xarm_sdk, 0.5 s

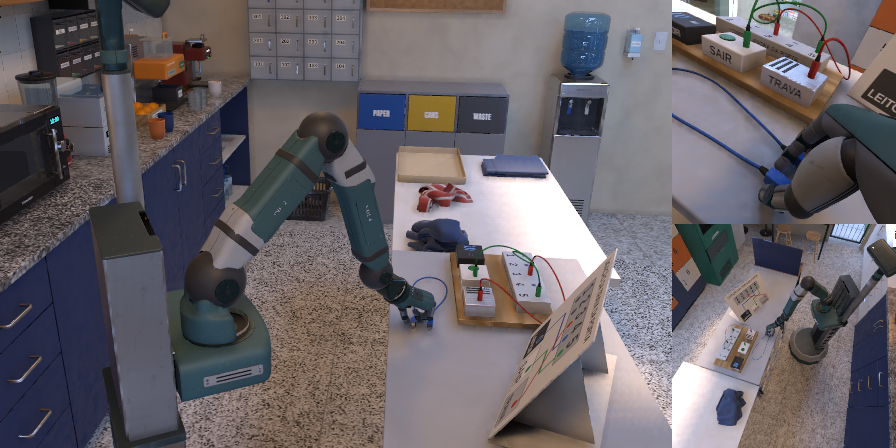R 574 114 15, 15 40 -90, 94 -35 0, 9, tips 16 29 124, 16 64 125, 6 43 75. Base. Camera -195 -1120 855, 38 84 -38, 91 -40 1
arm.set_servo_cartesian([574.3, 114.2, 14.7, -179.9, -25.3, 69.3])
arm.set_gripper_position(83)
arm.move_thumb(16.2, 29.1, 124.5)
arm.move_index(15.6, 63.6, 125.1)
arm.move_middle(6.2, 43.4, 74.8)
base.move(0.0, 0.0, 0.0)

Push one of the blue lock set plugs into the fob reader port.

arm.set_servo_cartesian([575.0, 113.7, 13.5, -180.0, -25.3, 69.4])
arm.set_gripper_position(5)
arm.move_thumb(14.6, 37.8, 123.8)
arm.move_index(15.6, 56.5, 125.2)
arm.move_middle(6.1, 43.4, 74.9)
base.move(-0.1, 0.0, 0.0)
